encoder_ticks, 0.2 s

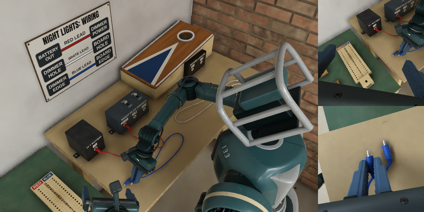R joints 76 16 -88 99 -109 68 14, 428 79 41, 14 37 -92, 94 -34 0, 11. L joints 26 56 27 125 -80 92 -30, 392 298 324, 60 -62 -50, -80 -48 -36, 110. Torso joints 350. Base. Camera 98 636 1088, 27 -65 -71, -93 -38 0
2912,2228,1052,3180,803,2824,2210,11,2340,2687,2350,3468,1138,3094,1706,110,350,0,0,2048

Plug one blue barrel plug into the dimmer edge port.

2942,2291,1081,3252,794,2874,2341,0,2341,2688,2349,3468,1138,3094,1706,110,350,0,0,2048
